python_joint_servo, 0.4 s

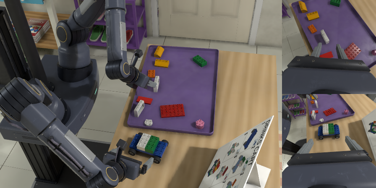R joints 42 32 8 91 31 73 50, 449 -308 120, 15 81 -57, 98 -19 0, 110. L joints -27 48 20 109 111 -81 150, 415 73 99, 34 57 -75, 86 -50 1, 50. Torso joints 517. Base. Camera 691 -958 1093, -21 68 -71, 97 22 -7
right.servo_j([0.733, 0.555, 0.135, 1.597, 0.537, 1.270, 0.881])
right.gripper.move(0.110)
left.servo_j([-0.471, 0.845, 0.343, 1.899, 1.929, -1.418, 2.610])
left.gripper.move(0.050)
torso.move(0.517)
base.move(0.000, 0.000, 0.000)

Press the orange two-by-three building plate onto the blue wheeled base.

left.servo_j([-0.362, 0.785, 0.291, 1.911, 2.046, -1.407, 2.692])
